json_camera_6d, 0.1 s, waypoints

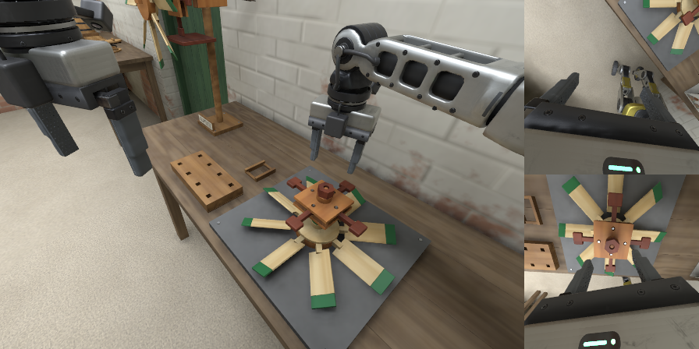R 146 -30 485, 0 77 64, 83 35 -43, 70. L -197 -25 286, 0 77 63, 94 21 -26, 110. Base. Camera 538, 0 -77 -63
{"right": {"position": [0.146, -0.030, 0.485], "rotation": [0.559, -0.532, 0.637, 0.829, 0.355, -0.431], "gripper": 0.070}, "left": {"position": [-0.197, -0.025, 0.286], "rotation": [0.338, -0.596, 0.728, 0.941, 0.214, -0.262], "gripper": 0.110}, "base": [0.000, 0.000, 0.000]}

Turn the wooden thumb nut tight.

{"done": true}
